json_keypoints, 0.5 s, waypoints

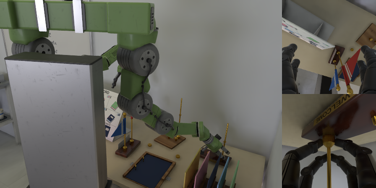R 443 -629 50, 28 -67 -69, 92 39 0, 18, tips 18 -17 146, 18 17 145, -18 6 146, -18 -4 146. L 636 -19 333, 0 0 -100, 0 -100 0, 126, tips 18 74 147, 18 -74 147, -18 -74 147, -18 74 147. Base. Camera -690 -344 815, 92 15 -36, 17 -98 2
{"right": {"points": [410.2, -549.5, 133.6, 425.6, -636.8, 50.4, 461.1, -621.9, 50.2], "thumb": [18.5, -17.2, 145.6], "index": [18.4, 17.3, 145.2], "middle": [-18.4, 5.6, 145.8], "ring": [-18.4, -3.7, 146.3]}, "left": {"points": [635.9, -19.2, 452.8, 635.7, -92.1, 332.7, 635.6, 54.0, 332.9], "thumb": [18.4, 74.0, 146.6], "index": [18.4, -74.1, 146.5], "middle": [-18.4, -74.1, 146.5], "ring": [-18.4, 74.1, 146.5]}, "base": [0.0, 0.0, 0.000]}

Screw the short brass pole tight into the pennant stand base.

{"right": {"points": [424.9, -545.3, 135.2, 430.2, -632.3, 51.8, 453.3, -627.5, 51.7], "thumb": [18.8, 6.9, 133.4], "index": [18.4, -17.1, 126.8], "middle": [-18.4, -29.1, 121.4], "ring": [-18.4, 32.0, 119.8]}, "left": {"points": [635.9, -19.0, 452.7, 635.8, -92.0, 332.7, 635.8, 54.1, 332.8]}, "base": [0.0, 0.2, 0.000]}
